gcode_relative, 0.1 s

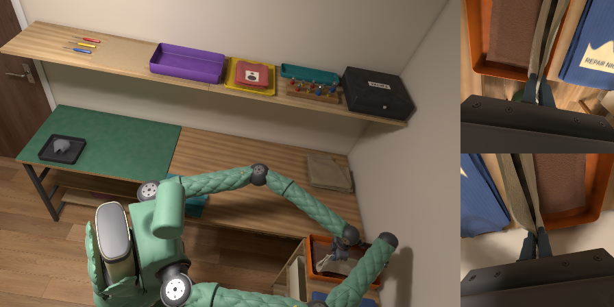R 1027 -416 185, 14 -13 -98, 48 88 -5, 6. L 845 -321 186, 2 -7 -100, -46 -88 5, 7. Base. Camera -58 -634 1547, 35 58 -73, 92 -37 15

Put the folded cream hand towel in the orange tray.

T1 G91 G1 X0.9 Y2.4 Z-6.0 A0.0 B0.2 C-0.1 S4.1
T2 G91 G1 X1.0 Y2.2 Z-6.2 A-0.3 B0.3 C0.0 S4.0
